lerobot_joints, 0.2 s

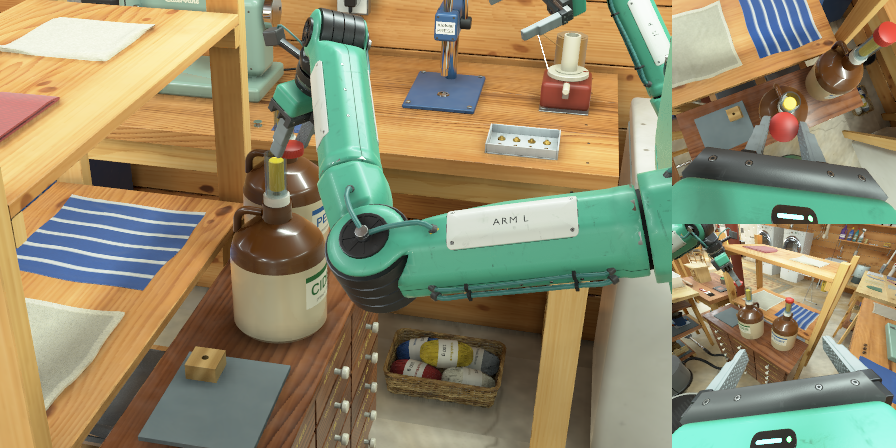R joints -11 45 66 120 -78 89 -44, 393 -543 436, 80 48 -36, 59 -76 28, 110. L joints 73 5 -60 84 -129 94 35, 673 -96 343, 40 -22 -89, -51 -86 -1, 41. Torso joints 755. Base. Camera 269 1175 928, 22 -85 -48, -97 -25 0
{"right_j1.pos": -10.8, "right_j2.pos": 44.7, "right_j3.pos": 65.7, "right_j4.pos": 120.1, "right_j5.pos": -77.8, "right_j6.pos": 89.1, "right_j7.pos": -44.3, "right_grip.pos": 100, "left_j1.pos": 73.4, "left_j2.pos": 4.5, "left_j3.pos": -60.0, "left_j4.pos": 84.3, "left_j5.pos": -128.9, "left_j6.pos": 94.0, "left_j7.pos": 35.2, "left_grip.pos": 37, "t1.pos": 754.8, "forward.pos": 0.0, "left.pos": 0.0, "turn_left.pos": 0.0}

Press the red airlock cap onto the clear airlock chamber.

{"right_j1.pos": -10.8, "right_j2.pos": 44.7, "right_j3.pos": 65.7, "right_j4.pos": 120.0, "right_j5.pos": -77.8, "right_j6.pos": 89.1, "right_j7.pos": -44.4, "right_grip.pos": 100, "left_j1.pos": 73.4, "left_j2.pos": 4.6, "left_j3.pos": -59.9, "left_j4.pos": 84.3, "left_j5.pos": -128.9, "left_j6.pos": 94.0, "left_j7.pos": 35.2, "left_grip.pos": 26, "t1.pos": 754.8, "forward.pos": 0.0, "left.pos": -0.1, "turn_left.pos": 0.0}
